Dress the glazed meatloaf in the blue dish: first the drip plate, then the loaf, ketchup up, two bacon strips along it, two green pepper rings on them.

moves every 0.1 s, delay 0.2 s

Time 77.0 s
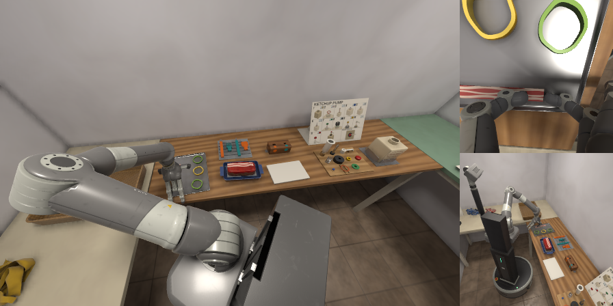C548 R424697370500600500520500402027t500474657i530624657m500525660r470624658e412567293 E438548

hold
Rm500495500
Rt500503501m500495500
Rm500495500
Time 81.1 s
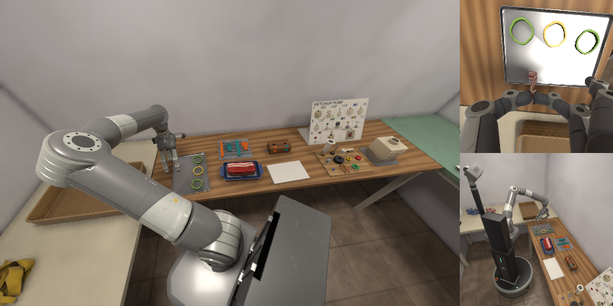C548 R418665398500600500521500402000t500480658i530600673m500504660r470600674e418562306 E438548

R512485501500494501500
R519481497501491501500
R526476496500488500500
R531472495500485500500
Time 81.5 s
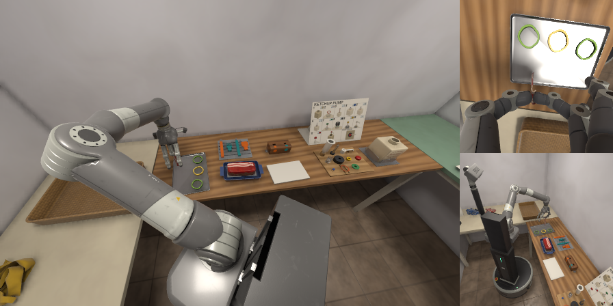C548 R423659400500600500530500405000t500480658i530600673m500504660r470600673e423557306 E438548

R535472495500483500500
R537475494500482499500
R537480494500482499500
R537485494499482500500
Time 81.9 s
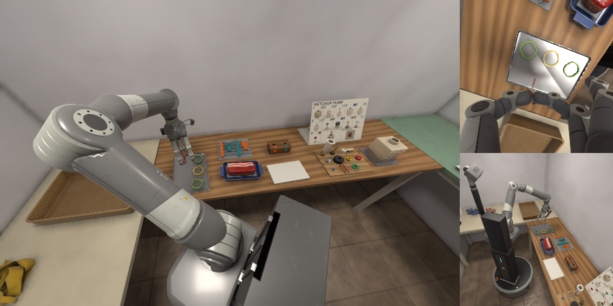C548 R438647397500600501553501415000t500480658i530600673m500504660r470600673e434545304 E438548

R538491494499482500500
R538496494500482499500
R536499494500482499500
R536500494500482499500
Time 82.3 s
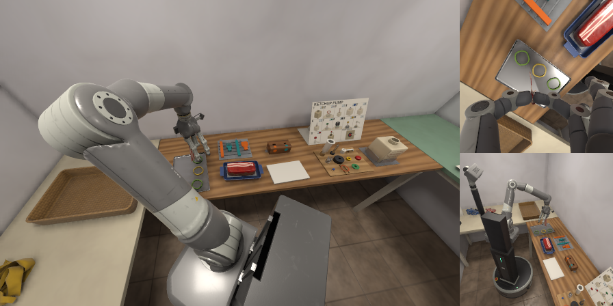C548 R455643395500600500574501433000t500480658i530600673m500504660r470600673e447536303 E438548

R537500495500482500500
R537500494500482500500
R537500494500482499500
R537500494500481499500
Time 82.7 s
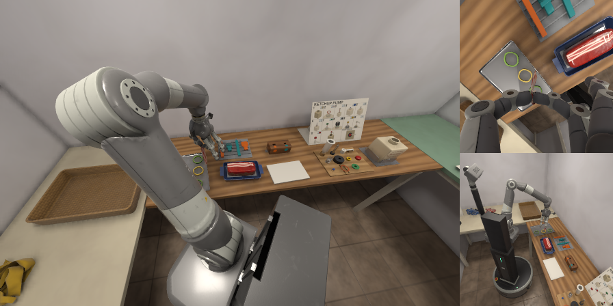C548 R471643392499600501590501457000t500480658i530600673m500504660r470600673e459531304 E438548

R537499494499482500500
R538499494499483500500
R537500495500484499500
R534500495500485499500
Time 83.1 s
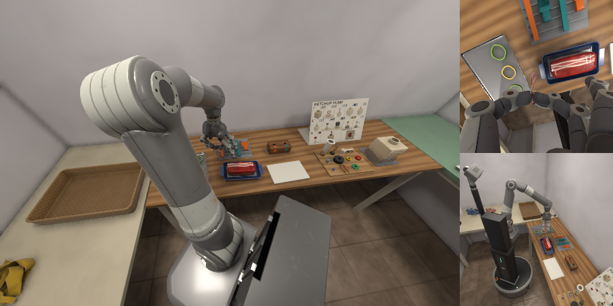C548 R487643390499600500599501483000t500480658i530600673m500504660r470600673e469527304 E438548

R528500495500488500500
R522500496500490500500
R516500497500493499500
R510500499500497499500
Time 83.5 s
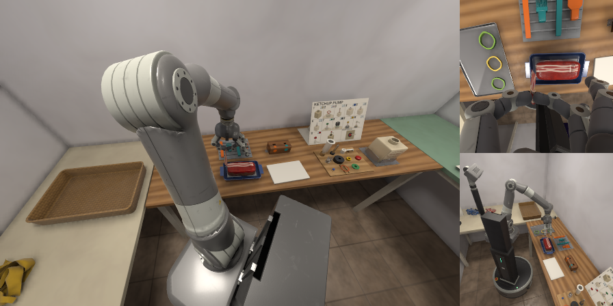C548 R500643388499600500600501503000t500480658i530600673m500504660r470600673e475526305 E438548

R505500500
hold
R500499500500499500500
hold
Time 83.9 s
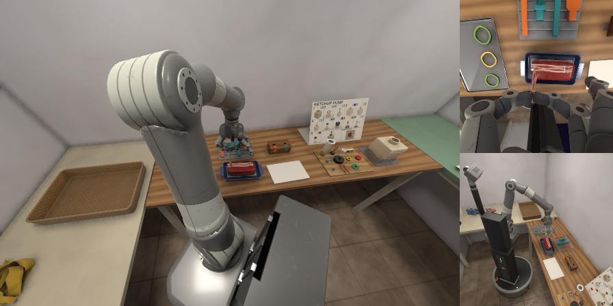C548 R503643387500600500600500506000t500480658i530600673m500504660r470600673e476526305 E438548

R500500500
hold
hold
hold
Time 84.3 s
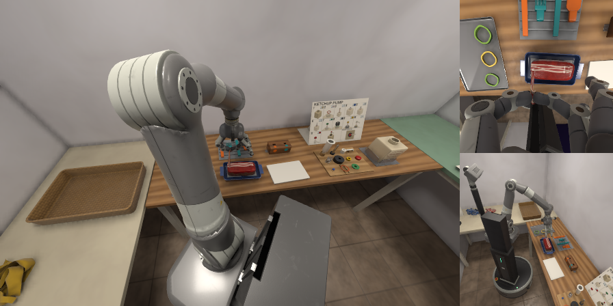C548 R503643387500600500600500507000t500480658i530600673m500504660r470600673e476526305 E438548

hold
hold
hold
hold
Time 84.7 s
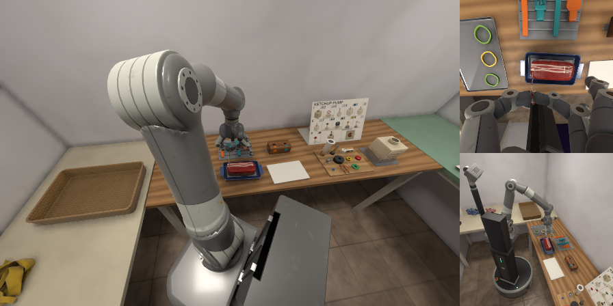C548 R503643387500600500600500507000t500480658i530600673m500504660r470600673e476526305 E438548

hold
hold
hold
R500503499
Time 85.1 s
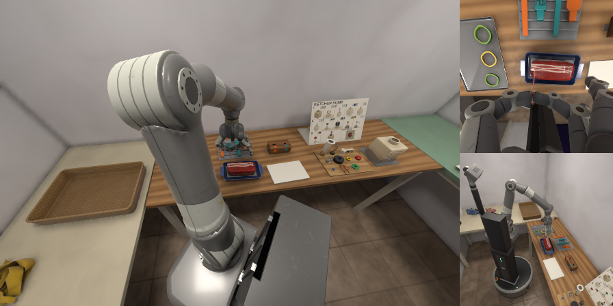C548 R503643387500600500600500507000t500480658i530600673m500504660r470600673e476526305 E438548

R501507499
R504512499500501500500
R508515498
R515516499
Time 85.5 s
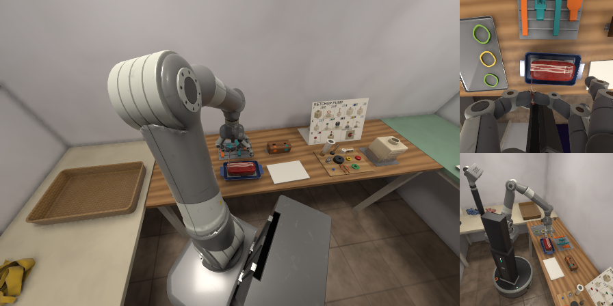C548 R504646387500600500600500506000t500480658i530600673m500504660r470600673e475527307 E438548

R522517501
R526519502
R527520501
R527522501
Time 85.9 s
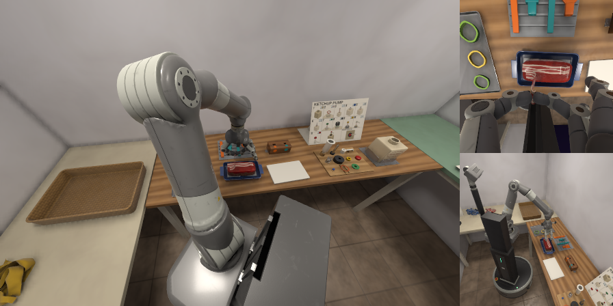C548 R512653387500600500600500506000t500480658i530600673m500504660r470600673e474530315 E438548

R526523501
R524525502
R523525501
R520524500
